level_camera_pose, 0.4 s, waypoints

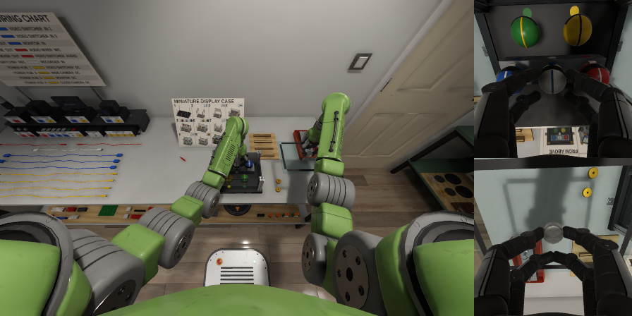R 341 596 460, 0 100 0, -100 0 0, 20, tips 18 -17 145, 18 19 146, -18 5 141, -18 -4 141. L -3 701 464, -1 100 0, -100 -1 6, 32, tips 19 24 146, 18 -25 146, -18 -25 146, -18 25 147. Base. Head 0 55. Camera 818, 0 82 57, 100 0 0
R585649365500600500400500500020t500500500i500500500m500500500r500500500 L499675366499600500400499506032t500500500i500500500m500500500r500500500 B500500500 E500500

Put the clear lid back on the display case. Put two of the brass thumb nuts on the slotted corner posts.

R568649364500600500400500500005t500535480i501450463m500468476r500533476 L497655365499600500400499506036t500502500i500499500 E499500
